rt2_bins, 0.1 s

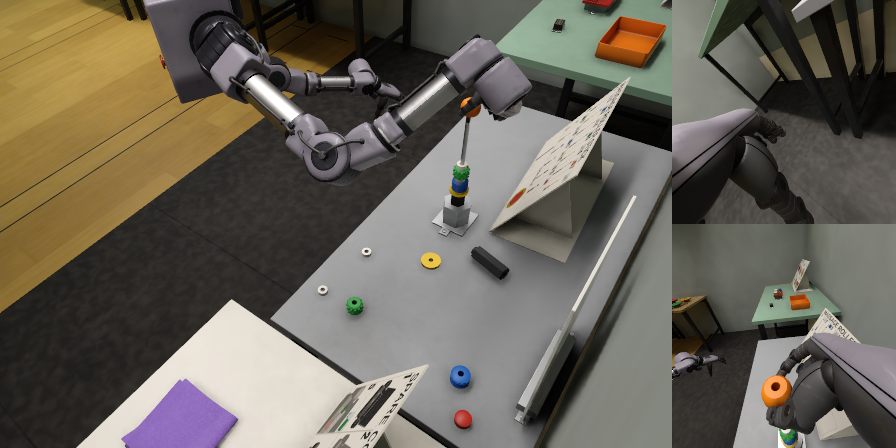R 491 -489 1075, -20 61 -77, 97 21 -9, 23, tips 14 17 124, 22 67 126, 5 44 63, -12 43 56, -28 40 51. L 612 171 609, 0 0 -100, -100 0 0, 96, tips 15 12 123, 26 -105 124, 5 -106 125, -16 -106 122, -40 -102 103. Base. Camera -69 -1239 1705, 19 66 -73, 93 -37 -8

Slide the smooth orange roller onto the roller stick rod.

0 128 129 127 128 128 128 232 128 128 128 128 128 128 128 128 128 128 128 128 128 128 128 128 128 128 128 128 128 0 128 128 128 128 128 128 128 128 128 128 128 128 128 128 128 128 128 128
